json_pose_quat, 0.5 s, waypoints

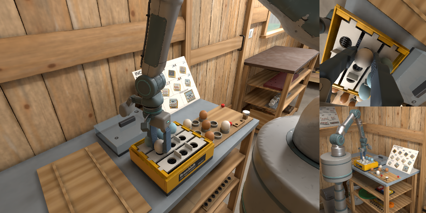R 403 282 952, 0 0 -100, 84 53 -1, 41. Base. Camera -115 449 1420, 82 -30 -49, -37 -93 -5
{"arm": {"position": [0.403, 0.282, 0.952], "rotation": [0.001, -0.482, -0.876, 0.003], "gripper": 0.041}, "base": [0.000, 0.000, 0.000]}

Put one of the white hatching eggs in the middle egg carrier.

{"arm": {"position": [0.403, 0.282, 0.940], "gripper": 0.038}}
